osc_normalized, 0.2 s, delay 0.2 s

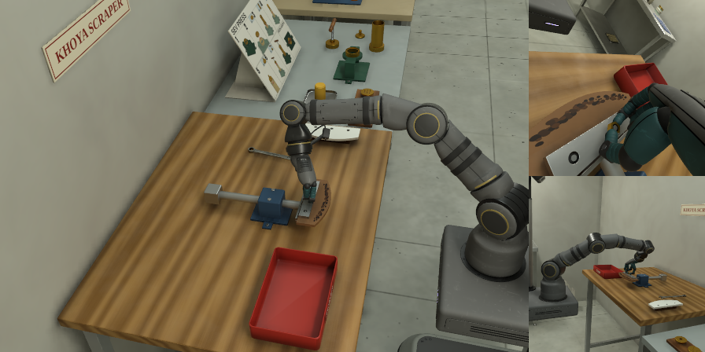R 515 -2 72, 0 1 -100, -39 92 0, 3, tips 15 27 90, 15 48 92, 6 37 54. Base. Camera 272 1031 1023, 25 -73 -63, -96 -28 -6

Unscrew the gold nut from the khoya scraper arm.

[0.005, -0.003, 0.006, 0.000, -0.004, -0.023, 1.00, 0.001, -0.015, 0.008, 0.000, 0.015, 0.008, 0.000, 0.000, 0.000, 0.000, 0.000, 0.000]
